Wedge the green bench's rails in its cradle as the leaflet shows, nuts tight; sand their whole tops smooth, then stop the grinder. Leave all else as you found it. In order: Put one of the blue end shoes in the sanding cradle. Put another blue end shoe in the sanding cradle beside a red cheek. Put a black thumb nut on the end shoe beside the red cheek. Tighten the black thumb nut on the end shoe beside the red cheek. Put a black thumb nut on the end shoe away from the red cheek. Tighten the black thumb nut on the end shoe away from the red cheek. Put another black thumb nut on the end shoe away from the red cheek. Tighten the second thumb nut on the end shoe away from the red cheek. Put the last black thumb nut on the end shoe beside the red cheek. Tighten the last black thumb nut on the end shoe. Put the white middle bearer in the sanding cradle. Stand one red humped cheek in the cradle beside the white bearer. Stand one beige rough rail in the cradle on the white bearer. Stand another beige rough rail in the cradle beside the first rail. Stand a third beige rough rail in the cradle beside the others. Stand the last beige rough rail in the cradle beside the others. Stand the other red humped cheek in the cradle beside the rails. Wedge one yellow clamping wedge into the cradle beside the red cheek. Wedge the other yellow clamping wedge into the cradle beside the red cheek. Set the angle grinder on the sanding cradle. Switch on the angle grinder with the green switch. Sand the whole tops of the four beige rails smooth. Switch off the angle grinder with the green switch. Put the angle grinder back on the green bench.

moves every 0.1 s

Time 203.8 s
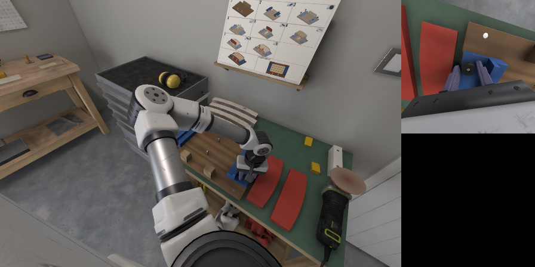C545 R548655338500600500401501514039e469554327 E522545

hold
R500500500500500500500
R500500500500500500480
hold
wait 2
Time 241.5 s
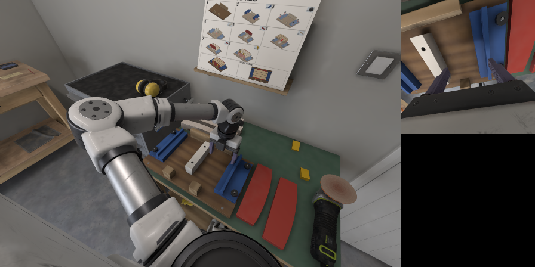C545 R524634350497600495584500446090e446553312 E522545

R547500472498500501500
R547500472498499501500
R548501472498500501500
R547503472497500501500
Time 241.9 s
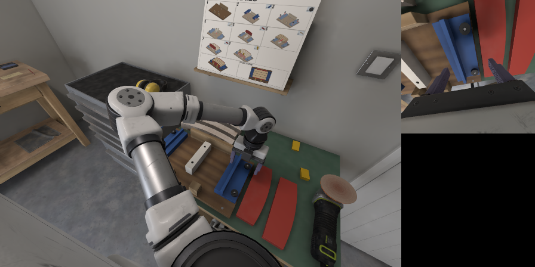C545 R545635338495600493584500446090e460552322 E522545

R545508473e539502521
R539521476498500501500
R531533480498500501500
R518540488498500500500
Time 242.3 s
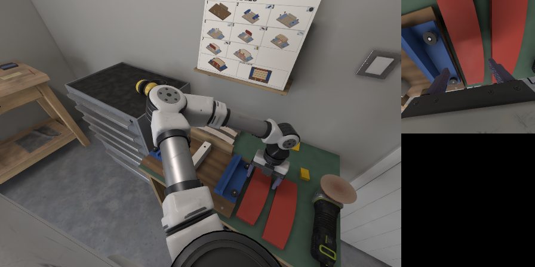C545 R560645328493599489585500447090e477556331 E522545

R507539495499500500500
R501525499
hold
R500500500
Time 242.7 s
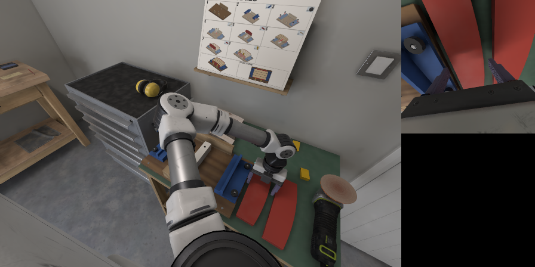C545 R561654327493599489585500447090e480563334 E522545

hold
R500501500
R499510499
R498520498499500500500
R499522498
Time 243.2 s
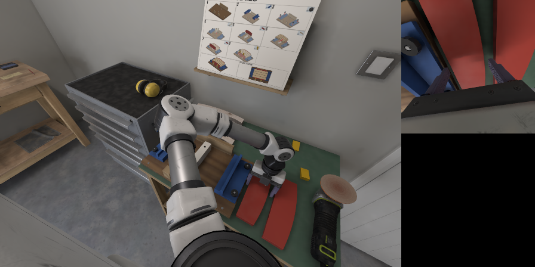C544 R560657327493599489585500447090e481565334 E522545

R499517499
R500509499
hold
R500500500
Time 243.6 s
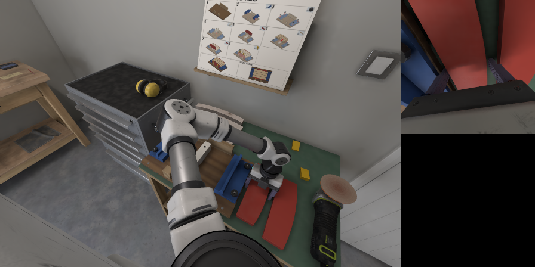C545 R560663326493599488585500447090e481568335 E522545

R500500500500500500460
R500500500500500500460
R500500500500500500460
hold
hold
R500500500500500500490
R500500500500500500490
R500500500500500500490
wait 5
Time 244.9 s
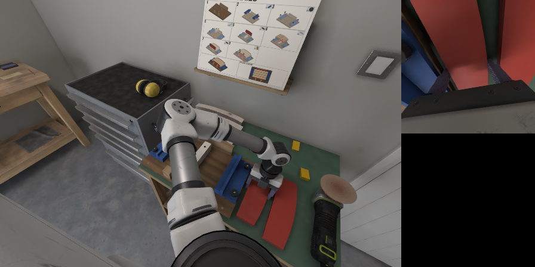C545 R560663326493599488585500447083e481568335 E522545

R500489500
R500477500
R500467500
R500462500
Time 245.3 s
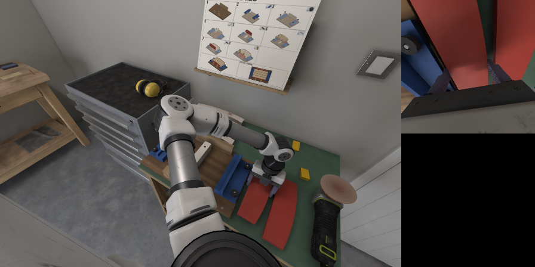C545 R560657326493599488585500447083e480563334 E522545

R500460500
R500463500
R500477500
R500492499
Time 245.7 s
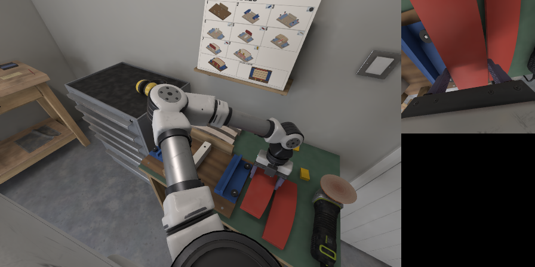C544 R560640326493599488585500447083e478556331 E522545

R500499500
hold
B499500501
B492498509
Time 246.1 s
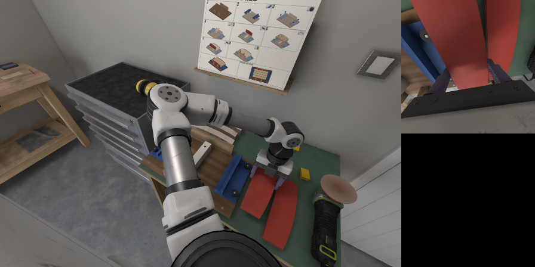C545 R560640326493599488585500447083e477555331 E522545

B479494524
B465489541
B453485554
B447482561
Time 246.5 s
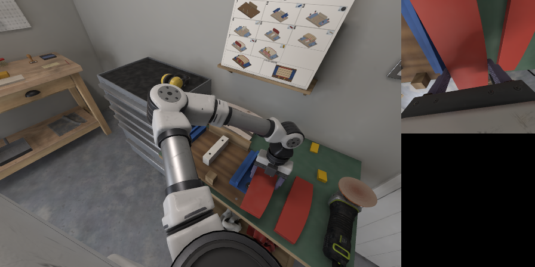C545 R560640326493599488585500447083e481556334 E522545

B446482562
B450483558
B458486549
B470490536
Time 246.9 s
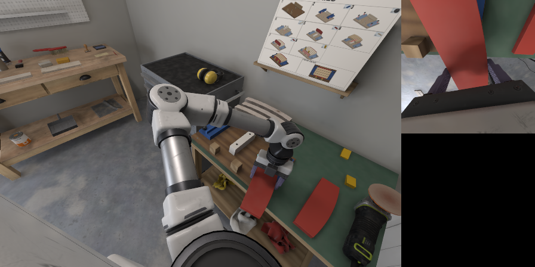C544 R560640326493599488585500447083e478556332 E522545

B485495519
hold
hold
hold
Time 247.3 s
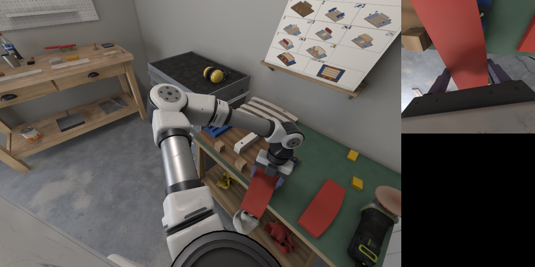C545 R560641326493599488585500447083e477555331 E522545

hold
hold
hold
R500497500
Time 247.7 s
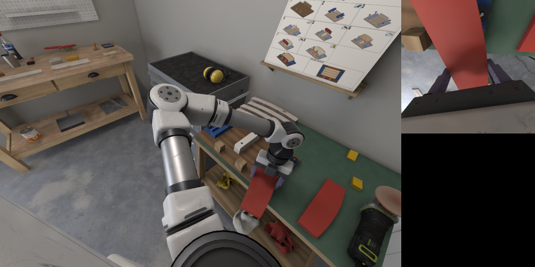C545 R560640326493599488585500447083e477556331 E522545

R499486501501499499500
R498476504503497496500
R496481508505493492500
R494492513507490489500
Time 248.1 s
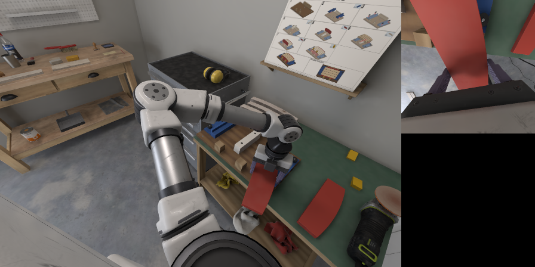C544 R559633329502600494588495453083e472552328 E522545

R493498515507489487500
R493499515507489486500
R493499515507489486500
R493499515507490486500
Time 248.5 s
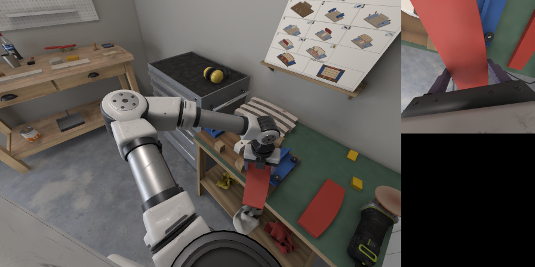C545 R556633336523597506592481467083e457554321 E522545

R493499515506490485500
R492499515506490485500
R492499515505490485500
R492499515504490484500
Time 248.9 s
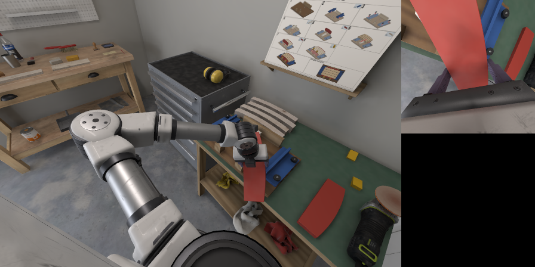C545 R553633342542589519590462478083e443560312 E522545

R492498515504490484500
R492498514504490484500
R492498514503491484500
R492498515503492483500
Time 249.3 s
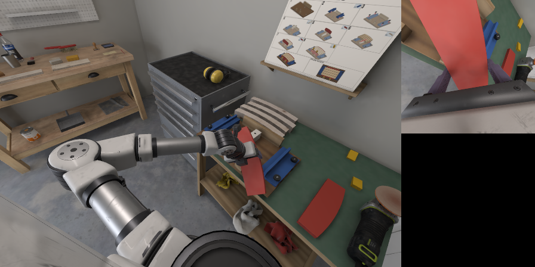C545 R550633348557577529582444487083e432572302 E522545

R491497515503492483500
R491497514502492483500
R492497514502493482500
R492497514501493482500
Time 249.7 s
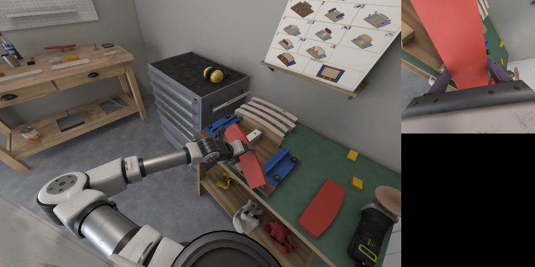C545 R545632355573556540563422495083e425587290 E522545

R490497515501493482500
R490497514501494482500
R491497514501495482500
R491497513501496482500e498512487
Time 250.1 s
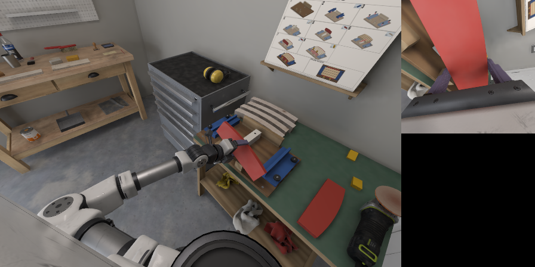C545 R542631361580538546543410498083e422597281 E522545

R491497513500496482500e503536480
R491496514500496482500
R491496513501497482500
R491496513501497482500
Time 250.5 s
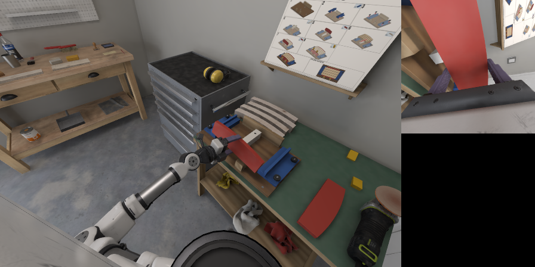C545 R537629368585512551514401500083e428621269 E522545

R492504511501498484500
R494513508501499488500
R497512504500500493500
hold
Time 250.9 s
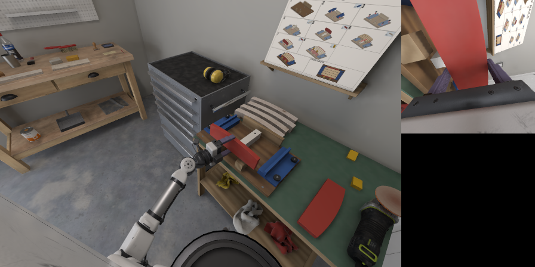C545 R535633371585499552499400500083e443643260 E522545

R500500500500500500500
hold
hold
R501501500
R500503499
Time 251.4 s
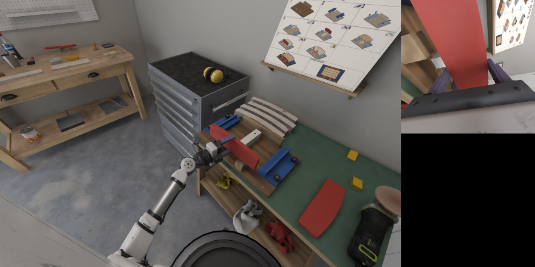C545 R535634371585499552499400500083e443643260 E522545

R500505499
R500505500
R500504501
R500504500
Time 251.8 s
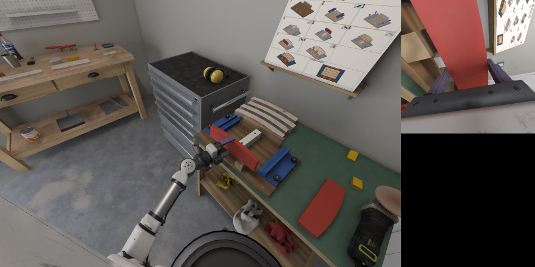C545 R535636371585500552499400500083e444644259 E522545

R500504500
R500505500
R500505500
R500505500
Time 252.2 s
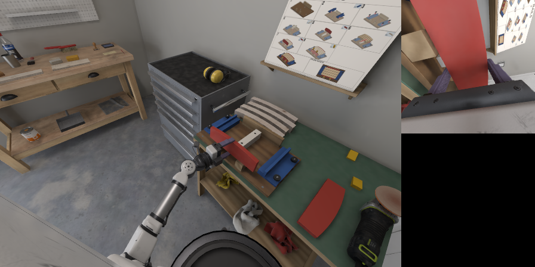C545 R535638371585499552499400500083e446646259 E522545

hold
R500500500
hold
hold
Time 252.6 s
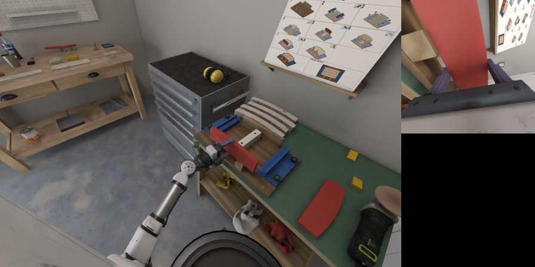C545 R535638371585499552499400500083e446646259 E522545

hold
hold
hold
R500500500500500500515
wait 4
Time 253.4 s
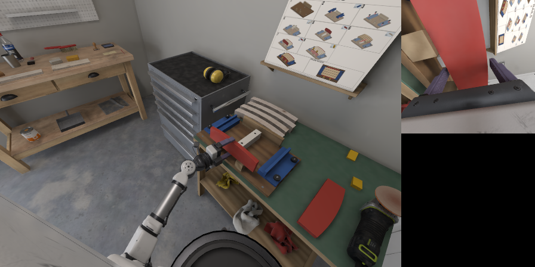C545 R535638371585499552499400500095e446646259 E522545

hold
R498500499
R487497494
R477491490
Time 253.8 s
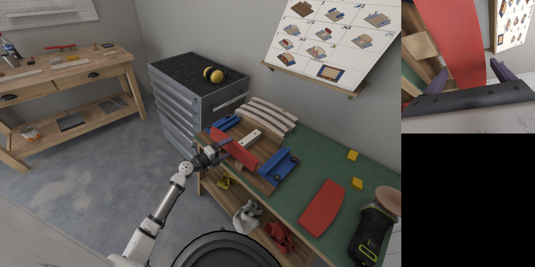C545 R531637369585499552499400500098e445646257 E522545

R481476494
R492460500
R500452501
R502450500
